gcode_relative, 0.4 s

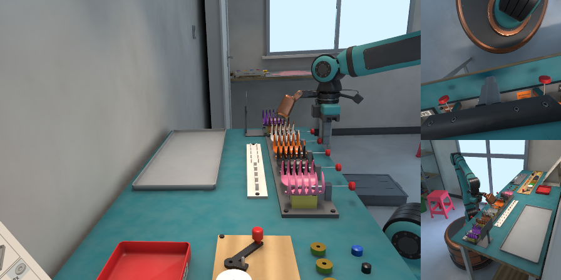R 189 -238 46, 0 0 -100, 41 91 0, 0. Camera 827 580 365, -29 -91 -29, -95 32 -5

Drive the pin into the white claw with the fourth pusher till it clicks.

G91 G1 X13.2 Y-6.0 Z0.4
